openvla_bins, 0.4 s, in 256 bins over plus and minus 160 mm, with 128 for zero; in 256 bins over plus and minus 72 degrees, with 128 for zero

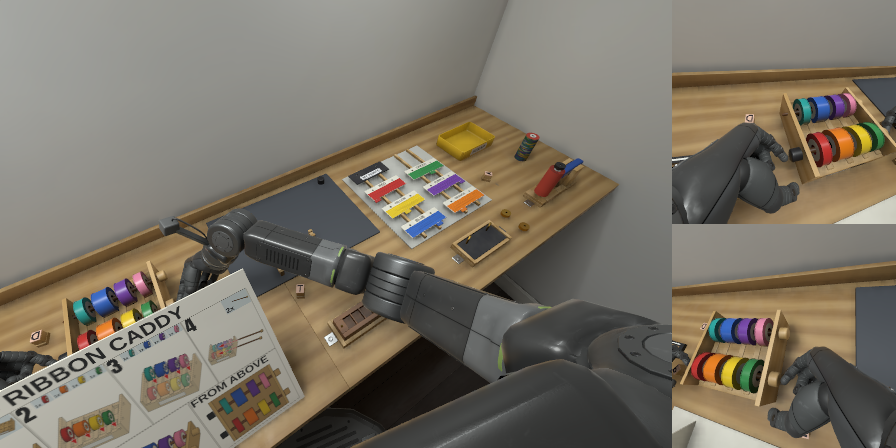R -323 165 638, -39 92 3, -48 -23 84, 22, tips 15 21 125, 15 72 125, 6 43 74, -10 40 66, -21 39 59. L -523 274 554, 64 33 69, 53 45 -71, 18, tips 15 -23 124, 15 -70 126, 7 -43 74, -10 -40 66, -21 -39 60. Base. Head -20 50. Camera 667, 0 -64 -77

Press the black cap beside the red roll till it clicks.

128 128 128 128 128 128 57 128 128 128 128 128 128 128 128 128 128 128 128 128 128 128 132 125 129 128 128 128 49 128 128 128 128 128 128 128 128 128 128 128 128 128 128 128 128 128 128 128 128
